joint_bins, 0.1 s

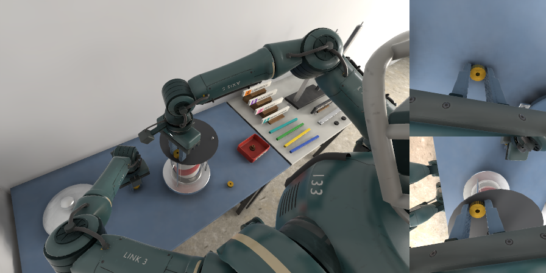R joints 117 -17 -116 70 -52 72 149, 408 148 277, 0 -1 -100, 96 26 0, 25. L joints 68 41 -96 74 -101 66 -143, 511 273 15, 0 0 -100, 1 -100 0, 24. Torso joints 409. Base. Camera 122 315 766, 47 -43 -77, -56 -82 11

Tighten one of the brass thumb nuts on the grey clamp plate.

128 128 128 128 128 128 128 46 128 128 128 128 128 128 128 45 128 128 128 128
